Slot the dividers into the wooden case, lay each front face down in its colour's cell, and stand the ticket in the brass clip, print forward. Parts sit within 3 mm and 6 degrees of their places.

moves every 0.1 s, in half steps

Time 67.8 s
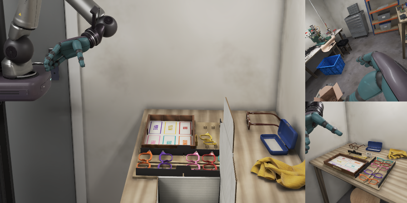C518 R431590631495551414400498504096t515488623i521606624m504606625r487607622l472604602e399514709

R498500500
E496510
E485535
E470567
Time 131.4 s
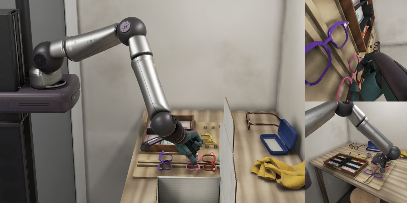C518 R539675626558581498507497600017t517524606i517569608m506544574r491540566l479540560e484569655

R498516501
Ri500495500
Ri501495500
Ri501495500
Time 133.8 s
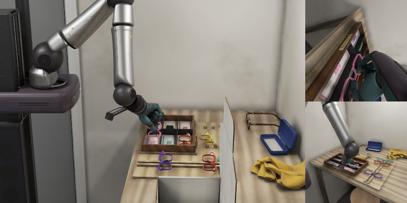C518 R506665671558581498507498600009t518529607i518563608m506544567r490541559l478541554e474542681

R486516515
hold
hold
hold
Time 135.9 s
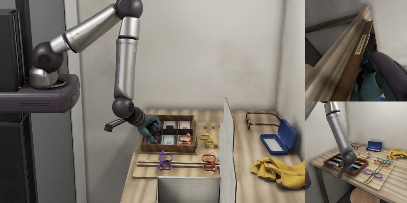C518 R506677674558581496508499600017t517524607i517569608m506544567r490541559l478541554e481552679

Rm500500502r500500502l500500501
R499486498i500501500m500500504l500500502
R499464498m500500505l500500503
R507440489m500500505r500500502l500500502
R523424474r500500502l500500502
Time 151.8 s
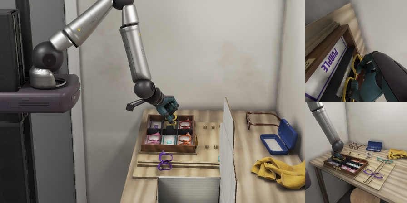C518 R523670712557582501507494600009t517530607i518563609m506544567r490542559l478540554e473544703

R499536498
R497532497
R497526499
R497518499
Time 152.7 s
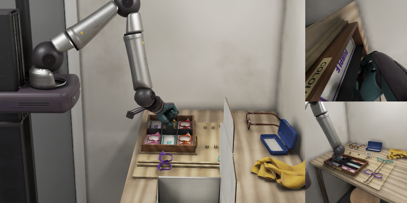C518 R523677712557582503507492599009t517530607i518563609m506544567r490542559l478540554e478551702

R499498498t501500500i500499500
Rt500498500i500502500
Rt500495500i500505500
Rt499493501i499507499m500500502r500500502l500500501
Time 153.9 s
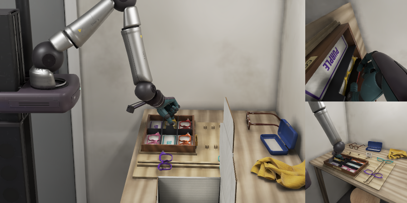C518 R524669710557582503507492599017t517524607i517569608m506543574r490540566l479539559e474544701

R542440413
R552458393497500499500
R555474384
R557482381497500499500
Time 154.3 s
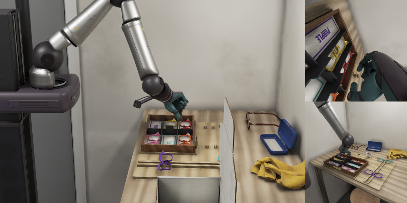C518 R532661694557582502507493599017t517524607i517569608m506543574r490540566l479539559e473541694

R556490379497500499500
R556494379497500497500
R556496379
R557498381497502497500
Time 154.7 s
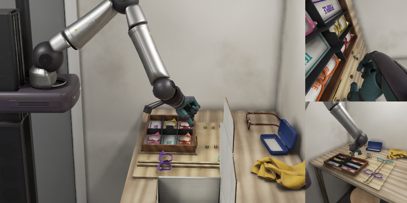C518 R542659674558581501507494600017t517524607i517569608m506543574r490540566l479539559e478546684

R559500381495502497500
R559502381
R557504381497500497500
R557508381497500497500
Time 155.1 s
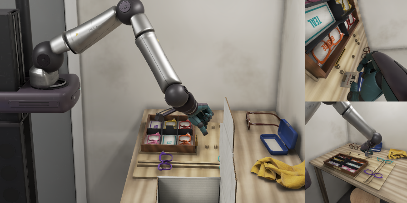C518 R552660653559581499507496600017t517524607i517569608m506543574r490540566l479539559e482555674

R555512384
R551516391
R546520401497500499500
R538526416
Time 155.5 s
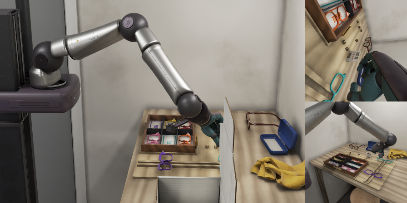C518 R561663634559580498507497600017t517524607i517569608m506543574r490540566l479539559e486568661

R533530433
R523532453
R514530470
R506524486499502498500
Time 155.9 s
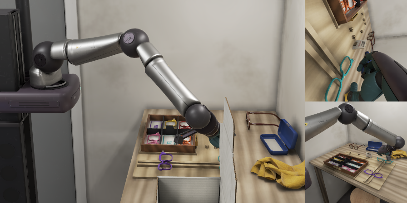C518 R566668625559580498507497600017t517524607i517569608m506543574r490540566l479539559e486579653

R502514493
hold
hold
hold
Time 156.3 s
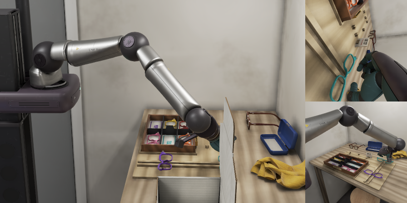C518 R566670624560580497508498600017t517524607i517569608m506543574r490540566l479539559e486581653

R499516503501498497500
R497532505501496497500
R497542505
R499536503t500505500i500495500
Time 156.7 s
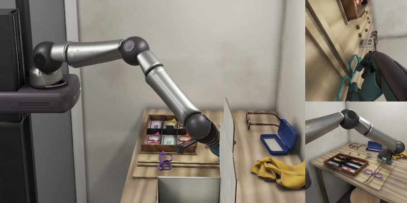C518 R567675624561579499506497600017t517524607i517569608m506543574r490540566l479539559e487584651

R498522501
R498510501
R498504501i501495500
Ri501495500
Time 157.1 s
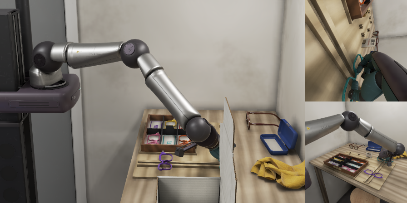C518 R567677624561579499506497600009t516529606i518564608m506543574r490540566l479539559e487586651

Rt501502500i501495500
Rt501499500i500499500
Rt501502499i500498499m500500499r500500499l500500499
Rt501504498i501495498m500500497r500500497l500500497
R497492499t501505498i501495497
R496474501t501506498i501492497m500500497r500500497
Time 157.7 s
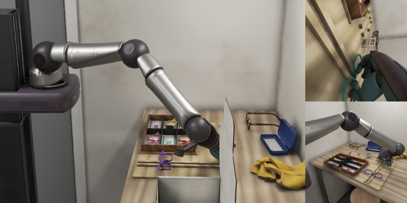C518 R567677624561579499506497600009t517530606i518563608m506543572r490540564l479539557e487586651

R490448509m500500497r500500497l501501498
R476424522t500504498i501494498m500500497l501501498
R455422544t500502498i501496498m500500497r500500497l501501498
R433438567m500500497l500500498
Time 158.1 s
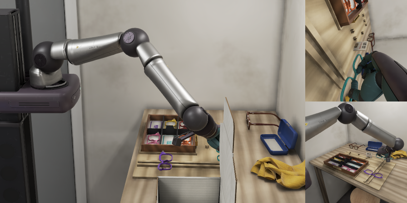C518 R563667627561579499506497600009t517529607i518563608m506543568r490540561l479540555e486575655

R416460585t500503498m500501498r499501498l500501498
R406476595i501495498
R403488598t500504498i501494497m500501498r500501499l500501499
R403494598i501493497r500501498l500500499
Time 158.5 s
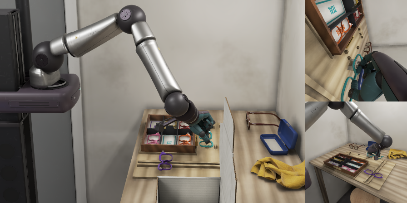C518 R549661642561579499506497600009t517530607i518563608m506544566r490541559l479541553e483558667

R403500598501500502500t500505498m500501498l500500498
R403502598m500500498
R408506592t500504498i501494498r500501499
R415508584t500503498i501495498
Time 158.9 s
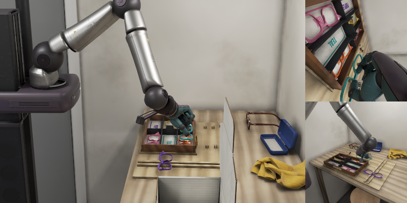C518 R533662659561579498506497600009t517529607i518563608m506545563r490542557l478541551e478548676

R426512572t500502498i501496498m500500501r500500501l500500501
R437514560m500500503l500500502
R452518547r500499502
R469520533500500500500l501499502
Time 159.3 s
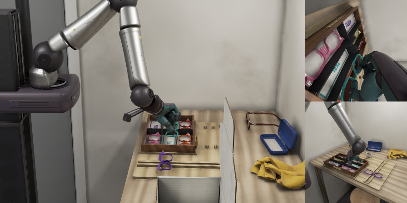C518 R522664670561579499506497600009t517530607i518563609m506545565r490542558l478541553e476544680

R481520519
R490512507
hold
hold
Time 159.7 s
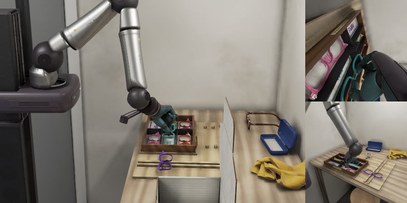C518 R520667672561579498506497600009t517530607i518563609m506545566r490542559l479540554e477545681

hold
hold
R502516499501498502500e512518505
R506534498499496503500
R506546498
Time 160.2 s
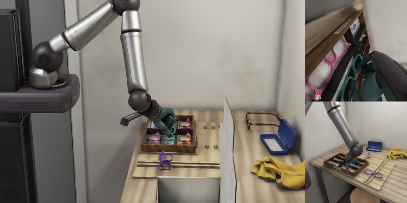C518 R520670672560580499505498600009t517530607i518563609m506545566r490542559l479540554e478548681

R504544499
R497536499
R497528499
R497516499
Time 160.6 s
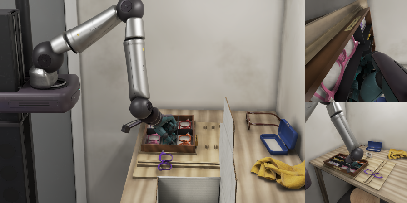C518 R521676672560580499505498600009t517530607i518563609m506545566r490542559l479540554e482553680

hold
hold
Rt499502499m500499501
Ri501495498
Ri501494497
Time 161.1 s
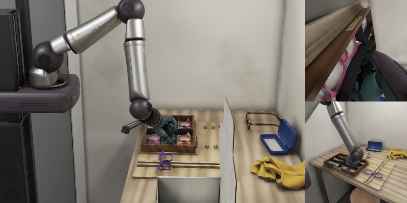C518 R521677672560580499505498600009t517530607i518563608m506544567r490542559l479540554e482554680

Rt500501499i500497499m500500499
Rt501500500i500500501m500501499
Rt501498500i500502500
Rt500495501i500505500
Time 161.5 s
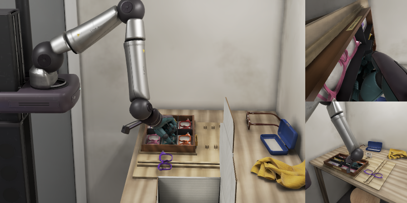C518 R521677672560580499505498600009t517529607i518563609m506544566r490542559l479540554e482554680

Rt499494500i499507499m500500502r500500502l500500501
Rt500494500i499507499m500499505r500498503l500500502
Rt500495500i499503500m500500506r500498503
Rt501497499m500500505r500498503l500500502
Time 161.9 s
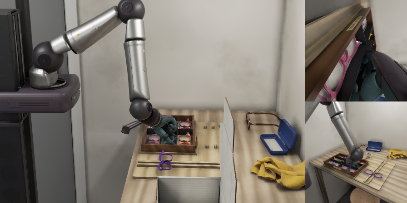C518 R521677672560580499505498600019t517523607i517570608m506544570r490540562l478540555e482554680

R498486501i500499500m500500504r500500502
R498464501r500500502l500500502
R496442495502508499500t500502500r500500502
R493430483503526497500t500503501r500500502l500500502
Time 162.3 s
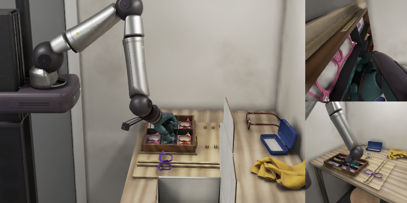C518 R521672672560580499506498600020t517522606i517570608m506544574r490539564l478540557e480550681

R489436472506548492500
R488452464507566489500r500501501l501499502
R488468462508576487500
R487480460511580488500e487482511
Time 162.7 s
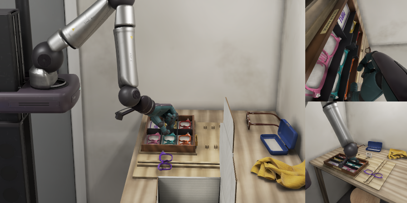C518 R519663666561577481538493592017t517524607i517570608m506544574r490540566l479539559e474541680

R486486462512582490500
R488488464513582489500
R491488465514582491500
R492490467515582493500
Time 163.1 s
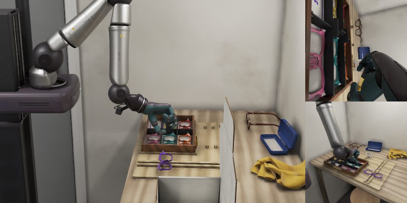C518 R517661660551577460575483564017t517524607i517570608m506544574r490540566l479539560e472540684

R494492466515582495500
R494494466516584497500
R496494468516584499500
R496494468517582501500
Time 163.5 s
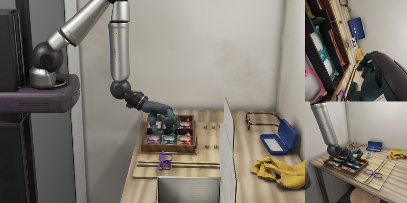C518 R516660653529580448596478519017t517524607i517570608m506544574r490540566l479539560e470538690

R496496468518582503500
R496498468518582505500
R499500469516580505500e488508575
R500502473514572506500e493518578
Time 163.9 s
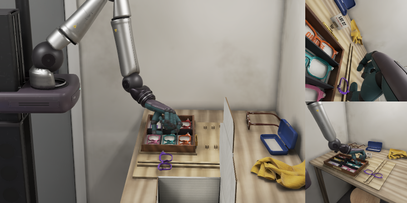C518 R514660647502586449594481471017t517524607i517570608m506544574r490540566l479539560e467536700

R502502474513566506500e502518552
R504502473511566507500e511510494
R503504470511568509500e521504447
R497506463510574512500e530508421
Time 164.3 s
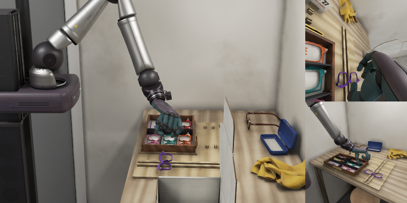C518 R514661643480589458576487436017t517524607i517570608m506544574r490540566l479539560e468538702

R494508460509578514500
R490510457509580514500
R490514455507582517500
R490516455505578515500
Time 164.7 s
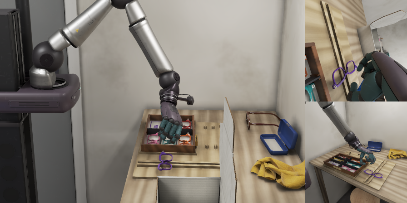C518 R512662636458588477540495408017t517524607i517570608m506544574r490540566l479539560e475543688

R488518456502572514500
R489520457502562512500e538562448
R490522461501550510500
R492526469500536506500
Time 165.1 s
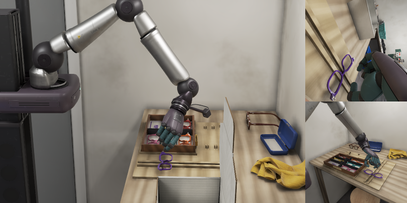C518 R510666630446584497502498400017t517524607i517570608m506544574r490540566l479539560e481553678

R493528479499520504500
R496524487
hold
hold
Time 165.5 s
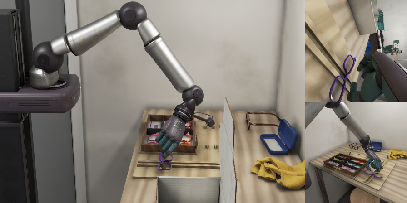C518 R509670627444583501494497400017t517524607i517570608m506544574r490540566l479539560e484558675

hold
hold
R496516501500502500500
R496534499
R496542499
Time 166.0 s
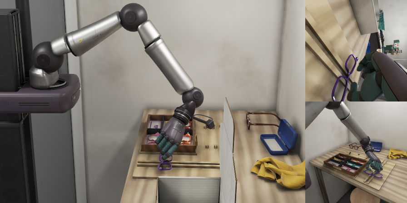C518 R509672627444583502493497400017t517524607i517570608m506544574r490540566l479539560e485560675

R497536499t500504499i500495500
R498524501
Rt500504500
Ri500495500
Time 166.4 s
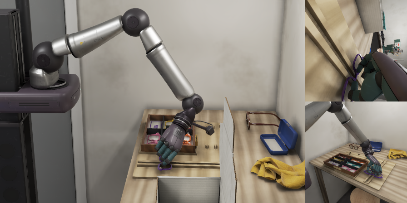C518 R509677627444583502493497400012t517528606i517566608m506544574r490540566l479539560e486564674

Rt501502500i501495500
Rt501502500
Rt501503500i501495500
Rt501501499i500498499
Rt501503498i501496498m500500498r500500498l500500498
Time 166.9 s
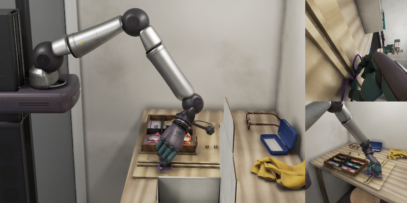C518 R509677627444583502493497400009t517529606i518563608m506544574r490540566l479539560e486564674

R496494501t501505498i501494497m500500497r500500497
R498474501m500500497l501500497e494482508
R497448511500492500500t501505498i501492497m500500497r500500497l501500497
R497426530498478501500t500504498i501494498m500500497r500500497
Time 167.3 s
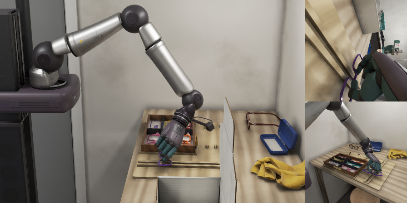C518 R509672628444583500495497400009t518529607i518563608m507544570r491540562l480539556e485561675

R497426558500458500500t500502499i501496499m500500497l500500498
R496442579500440500500m500500497r499501497l500500498
R495462590500428500500m500500497r499501498l500501498e453430584
R494478592500422500500m500500499l500501499e452440587
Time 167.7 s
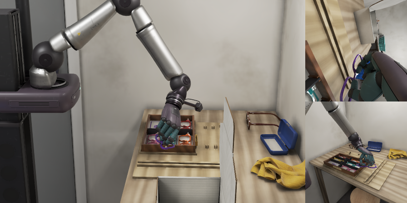C518 R509663640447583481529497404009t518530607i518562608m507544566r490541559l479540554e478547686

R494486586500418500500
R493490582500416500500
R493492576500416500500t499503498i500496498r500501500
R491494572500416500500i500495498m500500499r500501499l500501499
